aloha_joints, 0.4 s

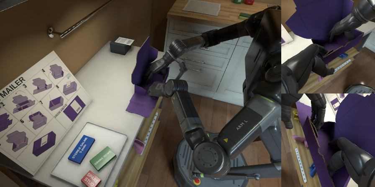R joints 48 27 -63 102 34 -67 23, 480 -33 835, 7 -6 -100, 77 63 2, 96, tips 15 -8 123, 21 102 125, 4 102 125, -13 103 122, -28 101 104. L joints 37 46 -57 118 40 -55 59, 416 77 855, -9 -42 -90, -97 22 0, 49, tips 15 -15 124, 21 -79 125, 4 -78 125, -12 -79 121, -28 -80 110. Torso joints 309. Base. Camera 290 770 1539, 23 -67 -70, -94 -35 2
[0.653, 0.796, -0.992, 2.062, 0.701, -0.966, 1.021, 0.51, 0.015, -0.015, 0.124, 0.021, -0.079, 0.125, 0.004, -0.078, 0.125, -0.012, -0.079, 0.121, -0.028, -0.080, 0.110, 0.833, 0.474, -1.095, 1.780, 0.590, -1.164, 0.408, 1.00, 0.015, -0.008, 0.123, 0.021, 0.102, 0.125, 0.004, 0.102, 0.125, -0.013, 0.103, 0.122, -0.028, 0.101, 0.104, 0.309, 0.000, 0.000, 0.000]

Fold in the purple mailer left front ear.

[0.641, 0.796, -0.992, 2.087, 0.682, -0.978, 1.039, 0.51, 0.015, -0.015, 0.124, 0.021, -0.078, 0.126, 0.004, -0.079, 0.125, -0.012, -0.080, 0.121, -0.028, -0.080, 0.110, 0.825, 0.475, -1.100, 1.770, 0.590, -1.156, 0.405, 0.83, 0.017, -0.005, 0.124, 0.020, 0.102, 0.125, 0.004, 0.097, 0.127, -0.013, 0.102, 0.122, -0.028, 0.101, 0.104, 0.309, 0.000, 0.000, 0.000]
